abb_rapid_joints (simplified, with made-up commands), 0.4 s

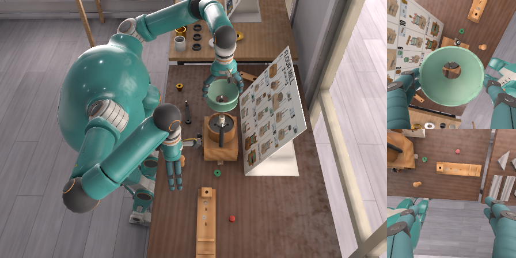R joints 149 117 -93 123 -60 113 -57, 296 -392 341, 0 1 -100, 13 -99 0, 124, tips 0 -71 146, 12 70 146, -12 70 147. L joints 133 32 -72 78 -67 102 -85, 444 -61 338, 0 1 -100, -96 -28 0, 114, tips 0 67 146, 12 -64 147, -12 -64 147. Torso joints 429. Base. Camera 413 -934 1221, -6 62 -79, 100 5 -3
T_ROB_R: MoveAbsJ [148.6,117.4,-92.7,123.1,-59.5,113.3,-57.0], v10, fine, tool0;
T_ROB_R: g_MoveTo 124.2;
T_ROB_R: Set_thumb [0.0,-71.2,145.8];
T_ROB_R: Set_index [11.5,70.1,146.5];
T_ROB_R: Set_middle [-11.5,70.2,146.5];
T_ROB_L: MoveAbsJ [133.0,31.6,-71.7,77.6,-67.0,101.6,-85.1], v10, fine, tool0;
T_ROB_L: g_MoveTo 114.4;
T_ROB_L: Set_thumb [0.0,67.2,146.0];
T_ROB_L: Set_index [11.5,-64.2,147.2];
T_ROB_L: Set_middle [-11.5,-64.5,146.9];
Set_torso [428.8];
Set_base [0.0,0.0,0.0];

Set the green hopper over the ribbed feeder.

T_ROB_R: MoveAbsJ [148.5,117.4,-92.8,123.1,-59.5,113.3,-57.0], v10, fine, tool0;
T_ROB_R: g_MoveTo 124.5;
T_ROB_R: Set_thumb [0.0,-70.9,146.0];
T_ROB_R: Set_index [11.5,69.4,147.0];
T_ROB_R: Set_middle [-11.5,70.3,146.4];
T_ROB_L: MoveAbsJ [132.4,31.0,-72.0,78.0,-67.5,100.8,-84.8], v30, fine, tool0;
T_ROB_L: g_MoveTo 98.9;
T_ROB_L: Set_thumb [0.0,52.1,149.0];
T_ROB_L: Set_index [11.5,-53.1,149.2];
T_ROB_L: Set_middle [-11.5,-53.4,148.9];
Set_base [0.1,0.0,0.0];
